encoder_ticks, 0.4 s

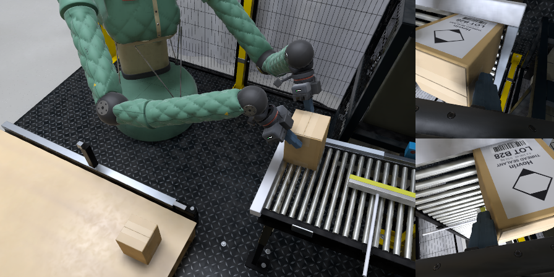R joints 60 0 -53 77 44 -63 12, 926 300 643, 46 61 -65, -75 66 9, 0. L joints 33 31 -9 110 25 -100 53, 840 402 645, 58 9 -81, -52 81 -29, 0. Torso joints 318. Camera 1376 -162 1377, -59 22 -77, 34 94 1
2726,2047,1441,2919,2548,1335,2180,0,2419,2402,1944,3301,2335,906,2651,0,318

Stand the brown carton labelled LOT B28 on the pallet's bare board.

2737,2044,1441,2934,2554,1317,2190,0,2440,2396,1939,3304,2339,887,2653,0,318
